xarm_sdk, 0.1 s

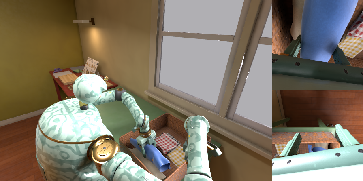R 386 -432 238, -6 -16 -99, -96 -26 10, 89. L 371 -167 114, 9 -23 -97, 100 1 9, 72. Base. Camera -71 -629 819, 54 72 -43, 80 -60 0
right.set_servo_cartesian([386.1, -432.2, 238.2, 174.3, -7.9, -74.0])
right.set_gripper_position(686)
left.set_servo_cartesian([371.0, -166.8, 114.5, 174.6, 13.2, 89.1])
left.set_gripper_position(553)
base.move(0.0, 0.0, 0.0)

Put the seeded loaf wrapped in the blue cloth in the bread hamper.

right.set_servo_cartesian([385.9, -432.2, 238.3, 174.3, -7.9, -74.0])
left.set_servo_cartesian([371.6, -166.9, 113.6, 174.6, 13.2, 89.1])
left.set_gripper_position(543)
